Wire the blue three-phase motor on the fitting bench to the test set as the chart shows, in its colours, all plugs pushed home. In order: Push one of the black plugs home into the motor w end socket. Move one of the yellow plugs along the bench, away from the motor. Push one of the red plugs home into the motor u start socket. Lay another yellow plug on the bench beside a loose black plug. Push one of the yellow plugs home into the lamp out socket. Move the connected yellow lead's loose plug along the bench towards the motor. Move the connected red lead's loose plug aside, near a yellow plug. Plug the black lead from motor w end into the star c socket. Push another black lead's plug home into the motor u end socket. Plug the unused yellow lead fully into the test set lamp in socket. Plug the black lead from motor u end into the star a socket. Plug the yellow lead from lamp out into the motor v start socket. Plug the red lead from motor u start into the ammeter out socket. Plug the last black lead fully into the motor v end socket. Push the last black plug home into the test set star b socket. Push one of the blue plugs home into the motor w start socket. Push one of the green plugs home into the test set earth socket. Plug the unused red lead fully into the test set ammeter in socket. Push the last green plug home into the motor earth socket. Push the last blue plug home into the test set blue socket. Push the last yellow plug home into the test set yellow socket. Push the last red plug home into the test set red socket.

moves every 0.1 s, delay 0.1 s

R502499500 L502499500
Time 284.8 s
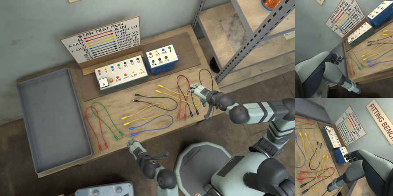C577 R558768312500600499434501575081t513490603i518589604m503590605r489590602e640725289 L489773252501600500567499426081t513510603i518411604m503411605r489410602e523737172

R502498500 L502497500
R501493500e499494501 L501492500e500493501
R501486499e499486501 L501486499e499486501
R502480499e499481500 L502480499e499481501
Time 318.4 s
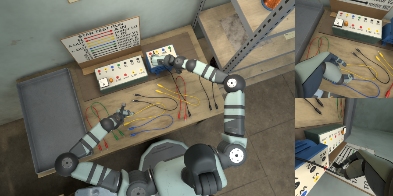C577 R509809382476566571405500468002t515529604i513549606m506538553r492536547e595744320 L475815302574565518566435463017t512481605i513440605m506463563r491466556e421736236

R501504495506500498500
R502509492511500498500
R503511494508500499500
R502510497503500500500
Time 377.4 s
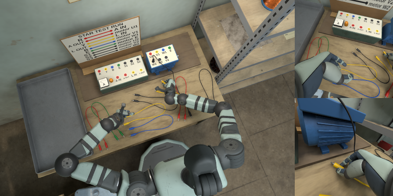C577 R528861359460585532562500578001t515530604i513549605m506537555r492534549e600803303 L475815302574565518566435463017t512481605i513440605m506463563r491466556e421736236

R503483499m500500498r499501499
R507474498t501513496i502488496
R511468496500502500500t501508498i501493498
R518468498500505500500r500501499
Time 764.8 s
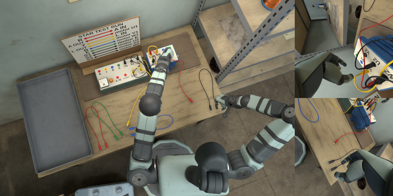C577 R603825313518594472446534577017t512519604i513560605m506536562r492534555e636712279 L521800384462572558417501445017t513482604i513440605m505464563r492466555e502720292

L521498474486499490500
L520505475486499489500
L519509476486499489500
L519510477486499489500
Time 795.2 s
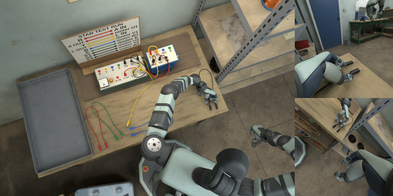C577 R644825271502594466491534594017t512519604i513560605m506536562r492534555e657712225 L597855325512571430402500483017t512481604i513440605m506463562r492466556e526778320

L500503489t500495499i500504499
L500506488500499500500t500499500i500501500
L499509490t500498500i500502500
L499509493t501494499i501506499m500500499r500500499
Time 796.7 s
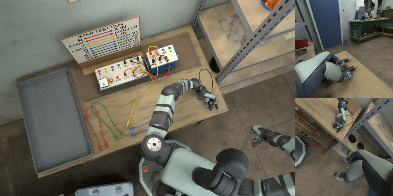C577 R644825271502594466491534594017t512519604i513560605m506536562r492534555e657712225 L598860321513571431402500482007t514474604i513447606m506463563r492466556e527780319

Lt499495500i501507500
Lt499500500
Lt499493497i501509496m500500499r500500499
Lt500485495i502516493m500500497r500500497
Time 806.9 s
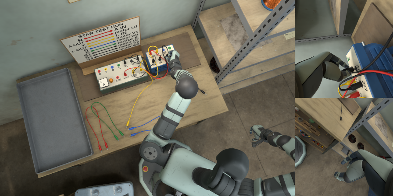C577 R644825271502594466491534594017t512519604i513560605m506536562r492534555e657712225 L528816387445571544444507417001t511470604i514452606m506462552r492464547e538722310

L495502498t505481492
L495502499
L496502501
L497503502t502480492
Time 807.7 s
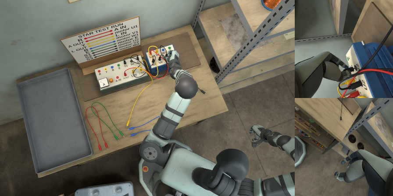C577 R644825271502594466491534594017t512519604i513560605m506536562r492534555e657712225 L527816387445571543444507417001t511470604i513452606m506462552r492464547e537723310

hold
L499500499
hold
L498501500
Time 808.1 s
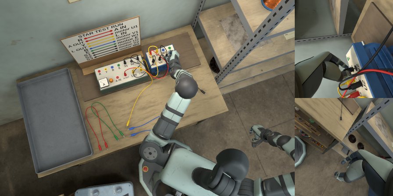C577 R644825271502594466491534594017t512519604i513560605m506536562r492534555e657712225 L527816387445571543444507417001t511470604i513452606m506462552r492464547e537722310

L497501500
L498501500
L500502500
L500502499
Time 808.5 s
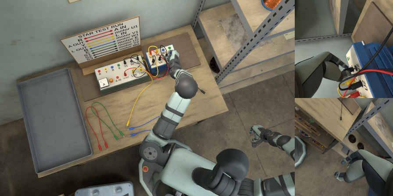C577 R644825271502594466491534594017t512519604i513560605m506536562r492534555e657712225 L527816388445571543444507417001t511470604i513452606m506462552r492464547e537723310

L500502498
L499502497
L497502496
L496502498
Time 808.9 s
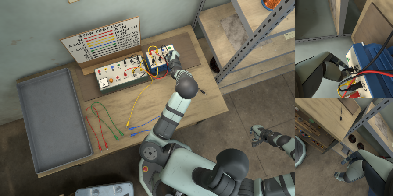C577 R644825271502594466491534594017t512519604i513560605m506536562r492534555e657712225 L528816387445571543444507417000t510470604i513452606m506462552r492464547e538723310

L495502500
L495502501
hold
L498502500
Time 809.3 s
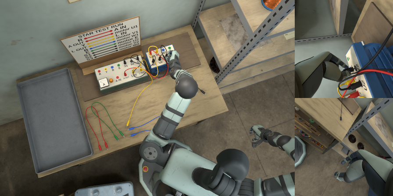C577 R644825271502594466491534594017t512519604i513560605m506536562r492534555e657712225 L527817387445571543444507417001t511470604i513452606m506462552r492464547e537723310

L499501499
hold
hold
hold
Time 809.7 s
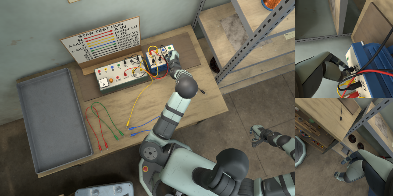C577 R644825271502594466491534594017t512519604i513560605m506536562r492534555e657712225 L527817387445571543444507417001t511470604i513452606m506462552r492464547e537723310

L499500499t504485495i503516494
L499499499t501495499i501506499
L497494500498502502500t500501500i500499500
L496489501497504503500
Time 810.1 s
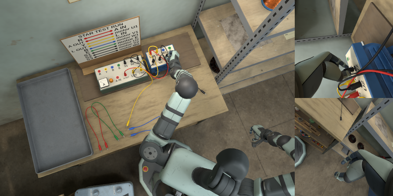C577 R644825271502594466491534594017t512519604i513560605m506536562r492534555e657712225 L527817387445571543444506418002t511471604i514451606m506462552r492464547e538723310

L496488502498503502500
L496491501t499501500i499499500
L497495500t499503500i499497500
Lt500505500i499494500m500501502r500501502
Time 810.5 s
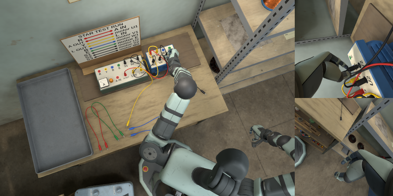C577 R644825271502594466491534594017t512519604i513560605m506536562r492534555e657712225 L526813388444571543441502419004t511472604i513450606m506462552r492464547e536719309

Lt501504500m500500504r500502505
Lt502498500i501504499m500501510r500502509
Lt501495500i501507499
Li501506500
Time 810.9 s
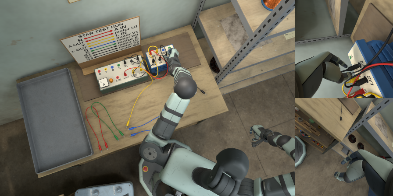C577 R644825271502594466491534594017t512519604i513560605m506536562r492534555e657712225 L526813388444571543441502419006t512474604i513448605m506463559r492466553e536719309

Lt500496500i500504500r500500501
Lt500496500i500504500
Lt500496500i500504500
Lt500499499i500502499
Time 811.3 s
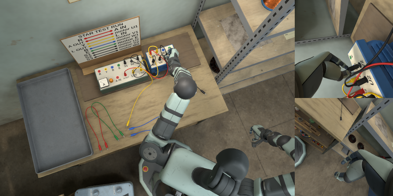C577 R644825271502594466491534594017t512519604i513560605m506536562r492534555e657712225 L526812388444571543441502419000t512470605i513453606m506463562r492466556e536719309

Lt501495498i501507497m500500499r500500499
L499500499t501489496i502513495m500500497r500500497
Lt501488497
Lm500500497
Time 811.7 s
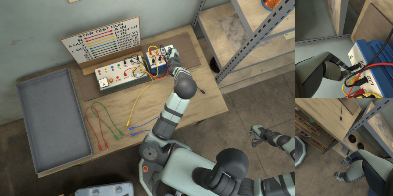C577 R644825271502594466491534594017t512519604i513560605m506536562r492534555e657712225 L526812388444571543441502419000t513469604i514455605m506463561r492466554e536719309

Lt500493498i501507498m500500497r500500498
Lr500500498
Lt501493498m500500497r500500498
Lr500500498
hold
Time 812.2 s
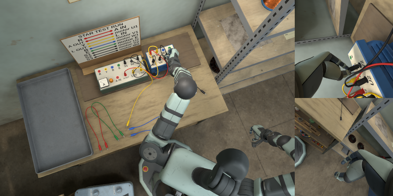C577 R644825271502594466491534594017t512519604i513560605m506536562r492534555e657712225 L526812388444571543441502419000t512469605i514455606m506463556r492466551e536719309

hold
Lt501494498i501506498r500499500
Lt500499499i500500499m500500502r500500502
Lt500504500i499494500m500500505r500500505
Lt500506500i499492500m500501506
Lt500506500i499492500m500501503r500500504
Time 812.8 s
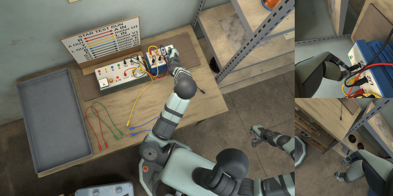C577 R644825271502594466491534594017t512519604i513560605m506536562r492534555e657712225 L526813388444571543441502419001t512471604i513452606m506463559r492466553e536719309

Lm499500502
Li500498500
hold
Lm500500501
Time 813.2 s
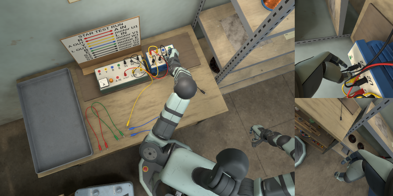C577 R644825271502594466491534594017t512519604i513560605m506536562r492534555e657712225 L526813388444571543441502419008t512475604i513446606m505463562r492466556e536719309

L498499500
Lt500497500i500504500
Lt500496500i500506500
Lt500496500i500506500
Lt500496500i501506500
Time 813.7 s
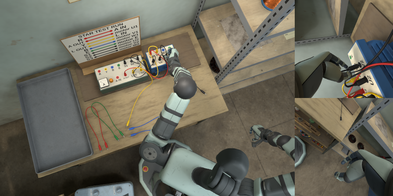C577 R644825271502594466491534594017t512519604i513560605m506536562r492534555e657712225 L526813388444571543441502419004t513473604i513450606m505464563r492466556e536719309

Lt500496500i501506499
Lt500496500i501507499
Lt500499500i500503499
Lt500493498i501509497m500500499r500500499
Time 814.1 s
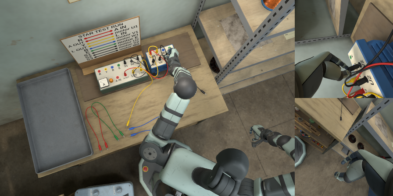C577 R644825271502594466491534594017t512519604i513560605m506536562r492534555e657712225 L526812388444571543441502419000t513470605i514454606m505464563r492466556e536719309

Lt501487496i502514495m500500497r500500497
Lt502484494i503517493
Lt501487496i502514495m500500497
Lt501491497i502509497m500500497r500500498
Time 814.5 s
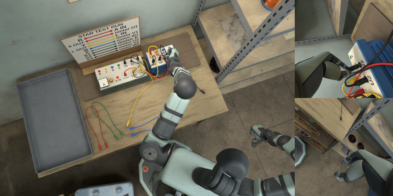C577 R644825271502594466491534594017t512519604i513560605m506536562r492534555e657712225 L526812388444571543441502419000t513470605i514456606m505464560r492466553e536719309

Lt501493498i502508497r500500498
Lt501492498m500500497r500500498
Lr500500498
Lt501490497i501510496m500500498r500500498
Lt501489497i501512496m500500498r500500498
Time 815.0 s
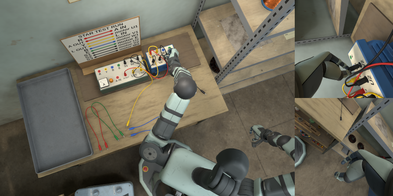C577 R644825271502594466491534594017t512519604i513560605m506536562r492534555e657712225 L526812388444571543441502419000t513470605i515455606m505463556r492466551e536719309

L499501499t501487496i502514495r500499498
L501501499t500492497i501510496m500499498
L501503499t501489497i501512496
L499507498t501488496i500513495r499499499
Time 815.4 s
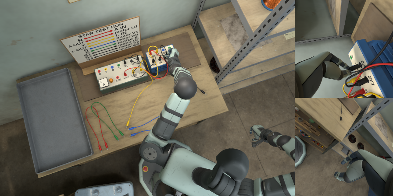C577 R644825271502594466491534594017t512519604i513560605m506536562r492534555e657712225 L526812388444571543441503419000t513470605i516456606m505463554r492465548e536719309

L498508498t502486495i502514494
L497510498t502485495i502516494
L497512497t502483494i500517493
L496512497
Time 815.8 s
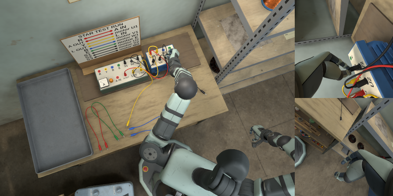C577 R644825271502594467491533594017t512519604i513560605m506536562r492534555e657712225 L527813388444570544441503420000t512469605i515456606m505462553r491464547e536720309

hold
L495509498i502516493
L495508497
hold
